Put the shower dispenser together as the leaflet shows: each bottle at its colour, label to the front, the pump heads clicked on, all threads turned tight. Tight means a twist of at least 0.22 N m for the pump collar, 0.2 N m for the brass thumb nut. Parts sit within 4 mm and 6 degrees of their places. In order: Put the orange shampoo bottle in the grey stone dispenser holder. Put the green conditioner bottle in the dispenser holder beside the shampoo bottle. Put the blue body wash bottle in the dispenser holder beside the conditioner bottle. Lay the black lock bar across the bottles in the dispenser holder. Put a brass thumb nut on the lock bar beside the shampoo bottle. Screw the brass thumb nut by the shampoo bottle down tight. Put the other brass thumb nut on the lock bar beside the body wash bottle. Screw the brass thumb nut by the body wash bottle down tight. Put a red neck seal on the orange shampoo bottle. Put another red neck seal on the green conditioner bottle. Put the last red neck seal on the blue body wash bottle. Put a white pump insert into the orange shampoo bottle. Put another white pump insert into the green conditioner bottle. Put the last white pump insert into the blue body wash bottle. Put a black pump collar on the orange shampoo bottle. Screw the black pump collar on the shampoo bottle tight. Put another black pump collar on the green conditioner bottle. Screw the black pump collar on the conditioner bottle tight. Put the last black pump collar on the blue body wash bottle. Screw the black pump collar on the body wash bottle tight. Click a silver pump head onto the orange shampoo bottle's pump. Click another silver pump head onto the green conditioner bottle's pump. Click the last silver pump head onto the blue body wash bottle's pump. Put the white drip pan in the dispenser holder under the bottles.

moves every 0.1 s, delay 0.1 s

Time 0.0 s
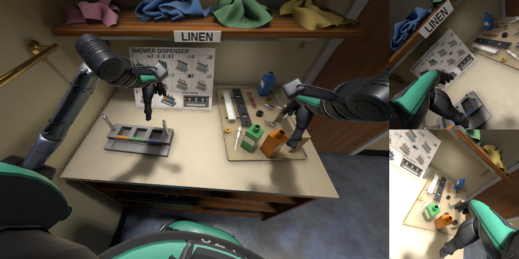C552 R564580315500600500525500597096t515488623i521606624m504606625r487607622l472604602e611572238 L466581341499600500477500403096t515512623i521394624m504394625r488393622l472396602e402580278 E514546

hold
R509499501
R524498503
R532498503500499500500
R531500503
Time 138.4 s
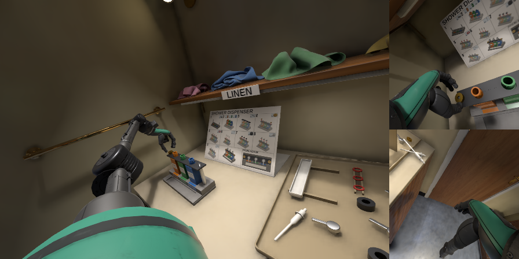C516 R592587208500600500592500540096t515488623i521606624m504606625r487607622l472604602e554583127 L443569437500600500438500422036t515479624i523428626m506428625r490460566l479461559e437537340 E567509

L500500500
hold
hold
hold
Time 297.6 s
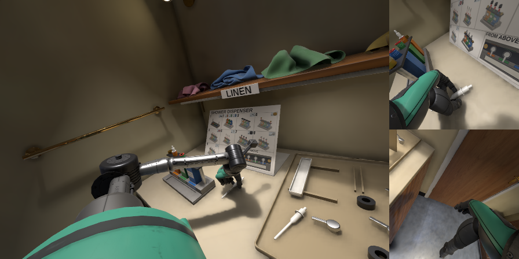C516 R592586208500600500592500540096t515488623i521606624m504606625r487607622l472604602e554583127 L513607383518598511553500415014t516473624i516433625m506456567r490460560l478460554e435543340 E567509

Lt499501500m500500505r500500503l501502504
Lm500499504r500499504l500500504
Lm500500502l500500504
Lm500501503r500500502l500500502
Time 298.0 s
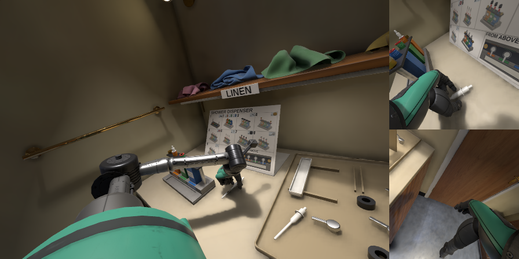C516 R592586208500600500592500540096t515488623i521606624m504606625r487607622l472604602e554583127 L513607383518598511553500415014t515474624i516433625m507456573r490459565l478461559e435543340 E567509

Lm500500502r500500502
Lm500500502l501500500
Lr500500501
hold
L499494499
L497483498
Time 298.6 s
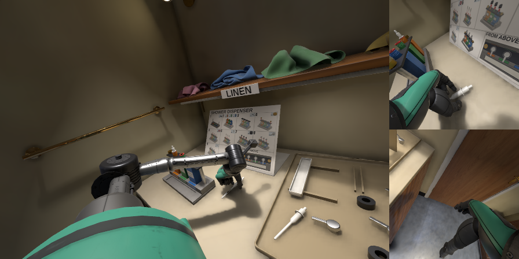C516 R592586208500600500592500540096t515488623i521606624m504606625r487607622l472604602e554583127 L513606382518598511553500415014t515474624i516433625m507456574r490459566l479461559e435543339 E567509

L497475499498500504500
L501475500493500512500
L510482504488501521500
L519491508483501527500
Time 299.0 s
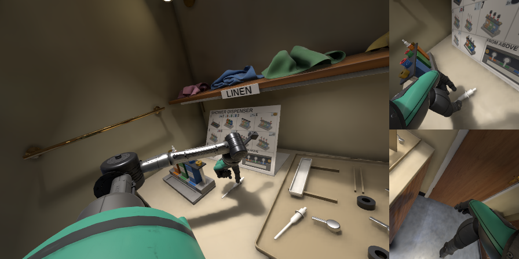C516 R592586208500600500592500540096t515488623i521606624m504606625r487607622l472604602e555583127 L513597383504600503553500415014t515474624i516433625m507456574r490459566l479461559e441544342 E567509

L521498509484501526500
L518501506487501520500e552506509
L512500504491500514500e538492504
L509498505494500512500e533483502
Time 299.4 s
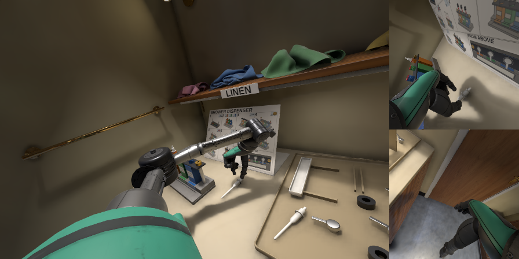C516 R592586208500600500592500540096t515488623i521606624m504606625r487607622l472604602e554583127 L519597385473594482552499415014t515474624i516433625m507456574r490459566l479461559e463547346 E567509

L507498507496500510500e527485500
L504499508497500507500e521492500
L502499506498500504500
hold
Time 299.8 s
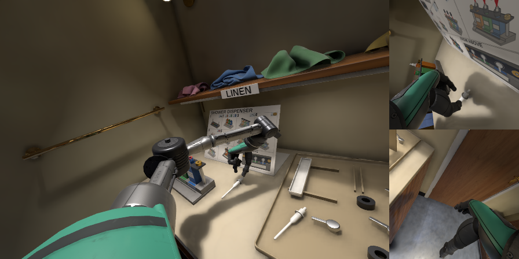C516 R592586208500600500592500540096t515488623i521606624m504606625r487607622l472604602e554583127 L520596387464591478552500415014t515474624i516433625m507456574r490459566l479461559e471542346 E567509

L499500500
hold
hold
L500495500501500497500
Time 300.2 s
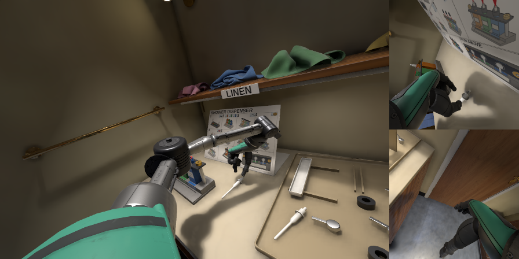C516 R592586208500600500592500540096t515488623i521606624m504606625r487607622l472604602e554583127 L520596387464591479552501415014t515474624i516433625m507456574r490459566l479461559e471543346 E567509

L500491500503500495500
L500493500503500494500
L500498500502500495500
hold
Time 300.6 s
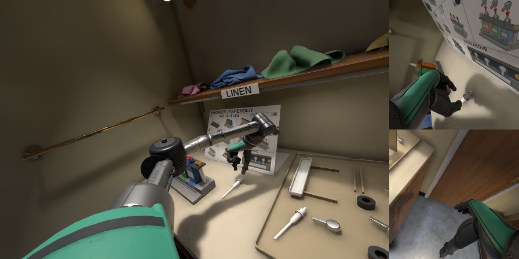C516 R592586208500600500592500540096t515488623i521606624m504606625r487607622l472604602e554583127 L521594387471594482552500415014t515474624i516433625m507456574r490459566l479461559e468542346 E567509

hold
hold
L500511501
L500523502501500501500
